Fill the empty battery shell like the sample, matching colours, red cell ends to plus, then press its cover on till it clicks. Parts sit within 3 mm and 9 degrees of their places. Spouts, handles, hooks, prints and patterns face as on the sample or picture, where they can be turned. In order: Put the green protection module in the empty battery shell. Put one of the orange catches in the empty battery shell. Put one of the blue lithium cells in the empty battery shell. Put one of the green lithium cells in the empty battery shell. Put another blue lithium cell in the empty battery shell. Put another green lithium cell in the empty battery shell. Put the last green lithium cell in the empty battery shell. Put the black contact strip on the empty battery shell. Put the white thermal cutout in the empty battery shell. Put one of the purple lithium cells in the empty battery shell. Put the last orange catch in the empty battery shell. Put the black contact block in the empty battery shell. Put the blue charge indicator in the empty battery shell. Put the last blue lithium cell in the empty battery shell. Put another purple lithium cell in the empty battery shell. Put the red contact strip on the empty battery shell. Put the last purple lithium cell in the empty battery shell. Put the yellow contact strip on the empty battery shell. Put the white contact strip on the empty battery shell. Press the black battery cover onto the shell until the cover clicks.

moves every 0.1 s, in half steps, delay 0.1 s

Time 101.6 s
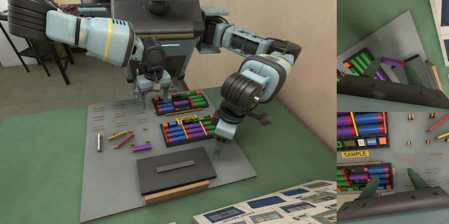C545 R491619380500600500409500458079e419539371 L546619338501600499450500414064e601570392

R433502397500464500500 L443502623502554500500e515500510
R435506399498464500500 L441502622502552500500
R440512406498468502500 L441500620502552500500
R453518426498474502500 L443506619502552500500
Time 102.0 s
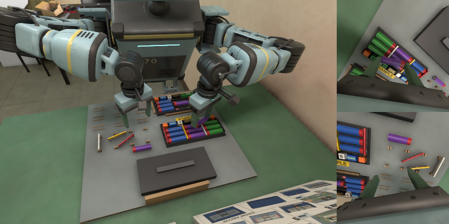C545 R477620358500600500423500436079e403546372 L534619364500600499421500439064e605570395

R467520448500482500500 L448510611502548500500e476504482
R484514471e494506501 L458514589502538500500e476502482
R496506489498496500500 L472514562502526500500e480502487
L485508532502514502500
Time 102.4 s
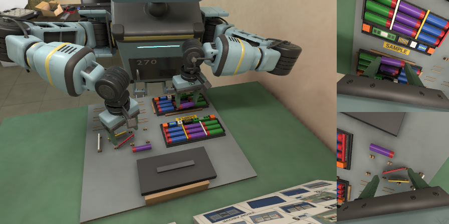C545 R469624346500600500433500426079e399552372 L524621387500600499405500469064e601571392

R500504502 L494506513
hold
hold
hold
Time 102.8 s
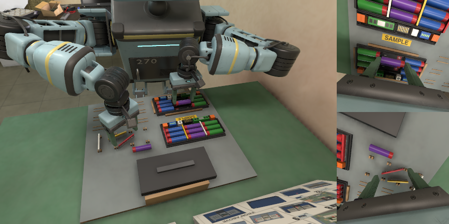C545 R469624346500600499433499425079e399550372 L522622391499600500403499474064e599572391

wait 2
R502504500502500500500 L500508500
R504510499 L502516498
R504514499502500500500 L504520499500500498500
R502516498 L502518500
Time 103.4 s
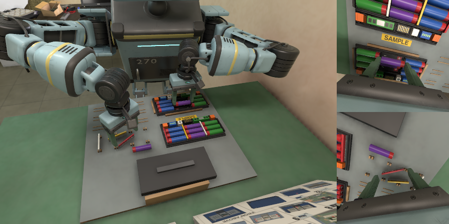C545 R469625346500600500433500425079e399551372 L522624391499600500403500474064e599573391

R500516500 L500514500
R500512500 L500510500
R500508500 L500506500
R500506500 L500504500
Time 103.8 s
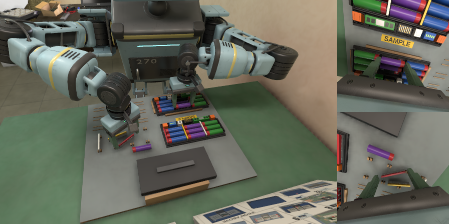C545 R470628346500600500433500425079e400553371 L522627391500600500403500474064e599575391

hold
hold
hold
R500500500500500500486 L500500500500500500505
hold
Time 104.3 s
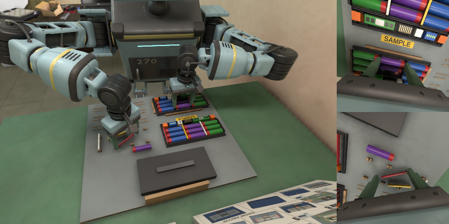C545 R470629346500600500433500425079e400553371 L522627391500600500403500474064e599575391

hold
hold
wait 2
R498492500 L500494500
R498484500 L501486496
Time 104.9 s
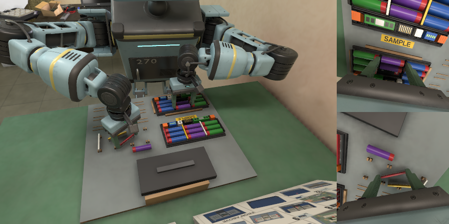C545 R470629346500600500433500425068e400553371 L522627391500600500403500474069e599575391

R500468500 L507466481
R502456500 L514450462500500500506
R502456500 L527446431
R503470505500498502500 L537454405
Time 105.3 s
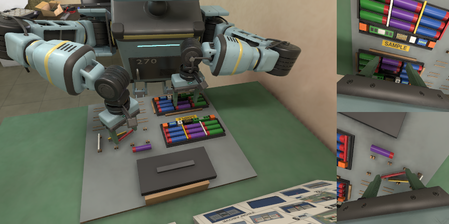C545 R470621346500600500433500425068e399551372 L524619385500600500403500475075e600571392

R509486518500488502500 L544470387e515488510
R521496536500476500500 L545486379498502500500e507492505
R537500564500458498500 L545496379e496500497
R551500589500442500500 L544500387e489502492
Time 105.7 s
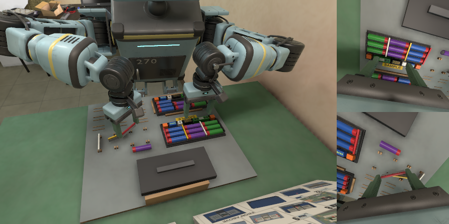C545 R473618351499600500443499418068e400548372 L533614361500600500403500475075e603569393

R559500602500434500500 L536502410
R560502606502432500500e557488487 L524502437
R559506604502432500500e565488486 L511502465
R556508598502434498500e569496486 L504500486
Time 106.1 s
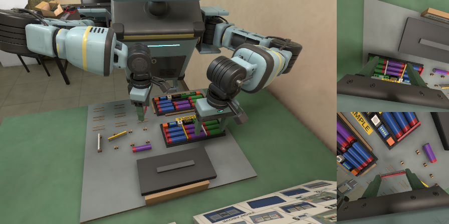C545 R485619373499600500489499401068e409546370 L540614344500600500403500475075e600569392

R544512580502448498500e560502489 L501500496
R532514558500464498500
R518510529500480500500
R506506511
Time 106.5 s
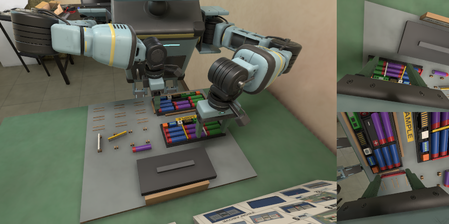C545 R494621388500600500524500403068e422546368 L540614343501600500403501475075e600569391

R502502502
hold
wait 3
R500510498500500498500
R502518498
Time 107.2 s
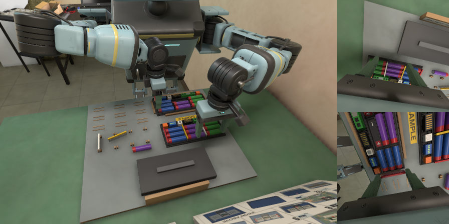C545 R495622389499600500525500403068e424546367 L540614343501600499403501475075e600569391

R500522498
R500520498
R500518500
R500516502
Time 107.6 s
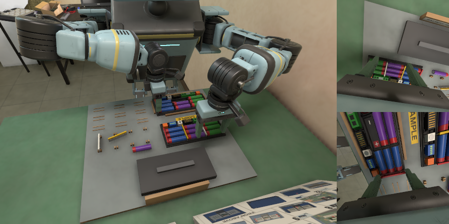C545 R495626388500600500525500403068e424549366 L540614343501600499403501475075e600569391

R500516500
R500516500
hold
R500506498
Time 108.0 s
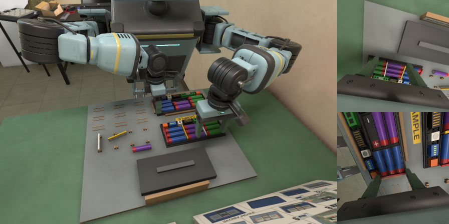C545 R495628388500600500525500403068e425550366 L540614343501600499403501475075e600569391

R500504498
R500498498
hold
hold
hold
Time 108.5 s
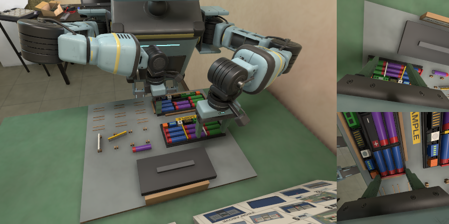C545 R495628388500600500525500403068e425550366 L540614343501600499403501475075e600569391

R500498500500500500510
R500498500500500500505
hold
hold
hold
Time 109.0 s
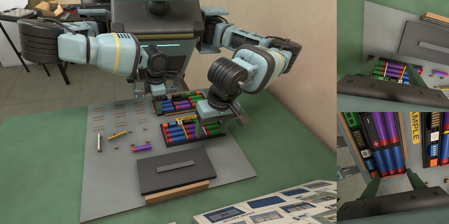C545 R495628388500600500525500403073e425550366 L540614343501600499403501475075e600569391

hold
R500494500 L494500501
R496486499500502500500 L482500499
R481468493500514500500 L452502497
R458452483500530500506 L424502494
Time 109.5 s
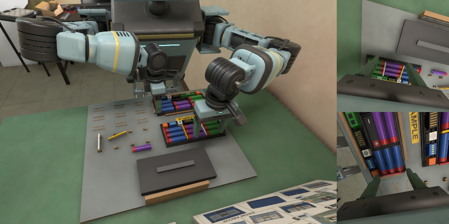C545 R494626388500600500523500403073e424549366 L538614343501600499403500475075e598569390

R425446472500554500500e408464532 L396500494
R397450462500574502500e380468546 L380500493500500502500e404492465
R379468455500586502500e368488554 L371502494e394492467
R372486452500592502500e363512560 L372506492e387496472
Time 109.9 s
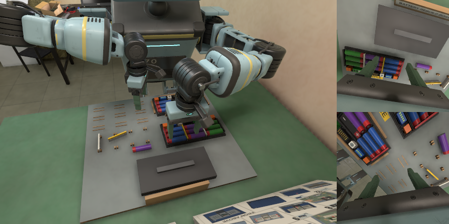C545 R477615381500600500479500402079e406543372 L515614342500600500403500475075e583568383

R372496452500592500500e369542563 L376522493e388506479
R381500455500586502500 L386536492
R404502465500570502500 L412542494
R433500473500550502500 L442538495
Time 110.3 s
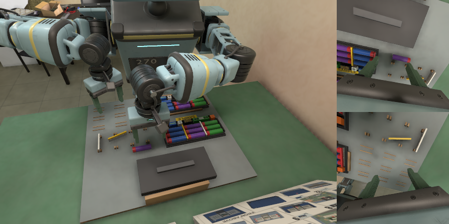C545 R450614372500600500424500435079e378549386 L489619340500600500403500475075e559570379

R464500484500526502500e473526518 L474524498
R487500494500510502500e490522502 L492510499
hold
L500502500
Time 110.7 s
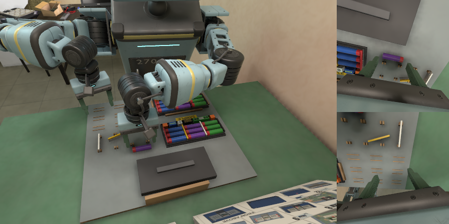C545 R444614370500600500414500449079e370555391 L484624340500600499403500475075e551573378

L500500500
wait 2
L500508498500502500500
L501518496
L501524496
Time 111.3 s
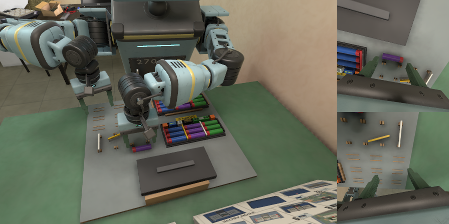C545 R444614370499600500414499449079e370555391 L484624340500600499403499476075e551573378

L500522498
L500516500
L500508500
L502504500
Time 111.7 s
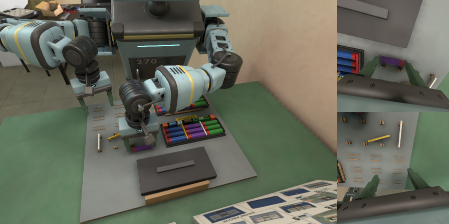C545 R444614370499600500414499449079e370555391 L484629339500600499403500476075e551576378

hold
L500500500500500498487
hold
hold
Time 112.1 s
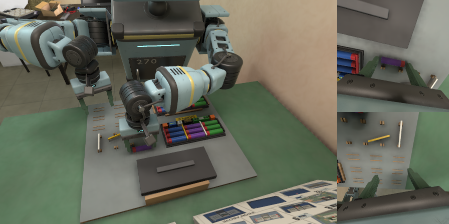C545 R444614370499600500414499449079e370555391 L484629339500600499403500476071e551576378

hold
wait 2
L500494500
L500484500
L501466504
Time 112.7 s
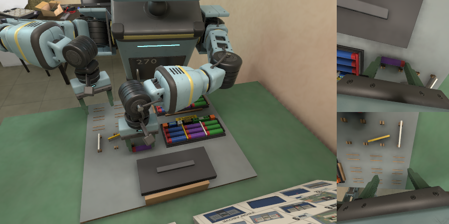C545 R444614370499600500414499449079e370555391 L484628339501600499403500476064e550576378

L506454513e512474500
L521458536e538472500
L535470560e564480502
L549484587502500500500e584492505
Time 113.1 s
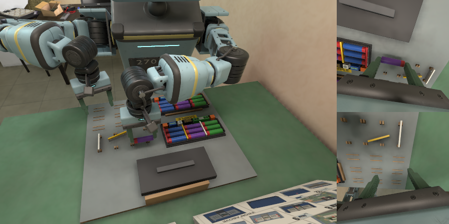C545 R444614369499600500414500449079e370555391 L487620344501600499403500476064e554571378

L558494606e595500511
L565500615502498500500e593504514
L567500618e590500520
L567502620
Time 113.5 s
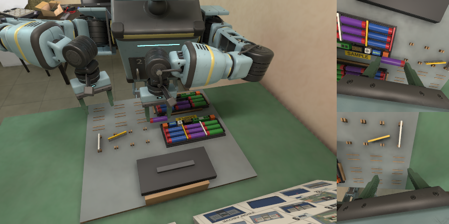C545 R444614370499600500414500449079e370554391 L499619367500600499403499475064e573570380

L567500620
L565508617
L560510606502498498500
L546514584
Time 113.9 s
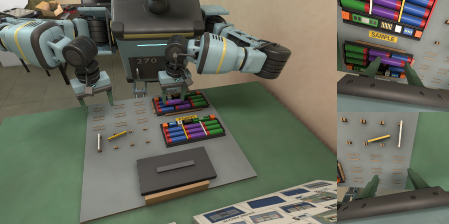C545 R444614370499600500414500449079e370554391 L513619391499600500403499475064e589570385

L532516558
L517512531
L506506513
hold
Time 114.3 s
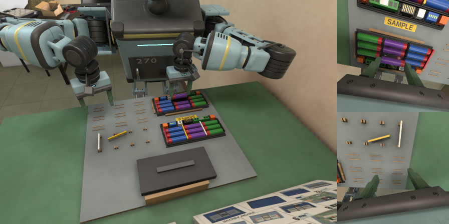C545 R444614370499600500414500449079e370554391 L519622402500600500403500475064e595572388

hold
hold
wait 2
L502508498
L502516498
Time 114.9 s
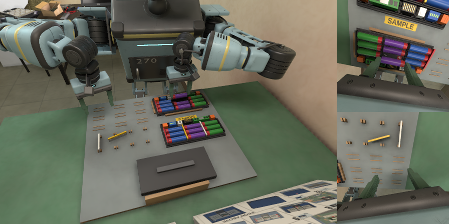C545 R444614370499600500414499449079e370554391 L519622402500600500403500475064e595572388

L502520500
L500518500e506504499
L500514500
L500508500
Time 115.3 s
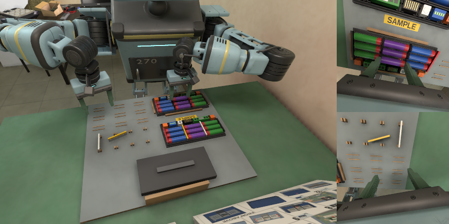C545 R444614370499600500414500449079e370555391 L520626402500600501403500475064e596574389

L500504500
L500504500
L500502500
hold
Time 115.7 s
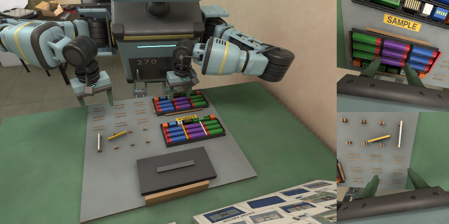C545 R444614369499600500414499449079e370555391 L519627402500600500403500475064e596575388

hold
L500500500500500502505
hold
hold
hold
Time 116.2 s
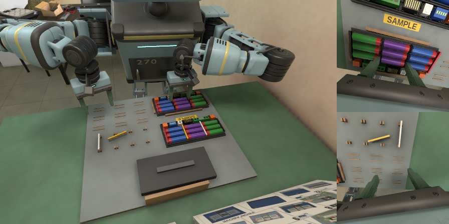C545 R444614370499600500414500449079e370555391 L519627402499600500403499475069e596575389

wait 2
R510502489 L500494500
R522506475 L503486496
R547522447 L515468484
R568536424 L529452470
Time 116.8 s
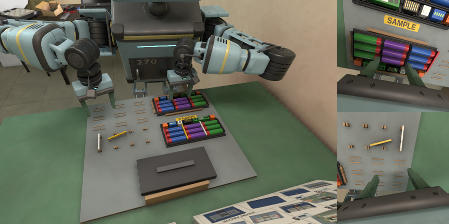C545 R447615366499600500414499449079e373555389 L520625401499600500403499475069e596574389

R572542424e577502437 L551446447
R558538438 L568452426
R534524465 L580470413
R512510488 L583488408
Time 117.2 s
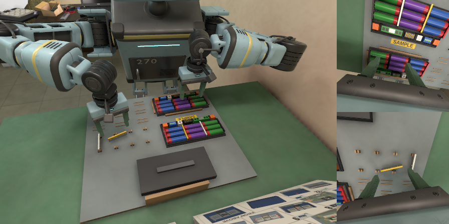C545 R460623351499600501414499449079e388555376 L532615388499600500403499474069e606570396

L585496406e541506539
R500500500 L585500406498500498500e532502531
L588500404e523504524
L588500404e516504517
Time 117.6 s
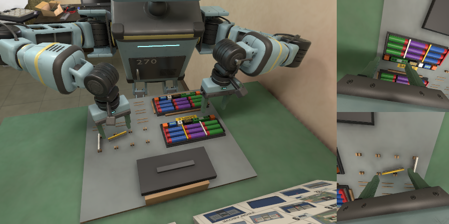C545 R461624351499600500414499449079e389556375 L550614368500600500403500475069e616571404

L588500404e507502507
L586502404e498504498
L583500406e490502488
L576500413498502498500e483496481
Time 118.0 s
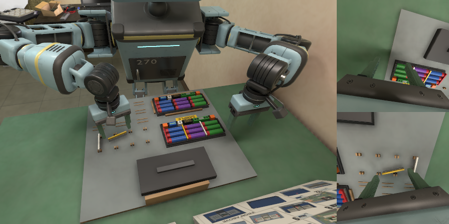C545 R461623351499600500414499449079e389557375 L569614348500600500403500474069e618572406

L561502431e481496479
L542500450e484498483
L521500471e489496490
L506500487
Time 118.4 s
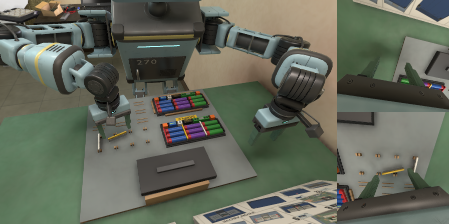C545 R461624351499600500414499449079e389557375 L581614335501600501403501475069e615572403

L501500496
L500502500
hold
hold
R500508500
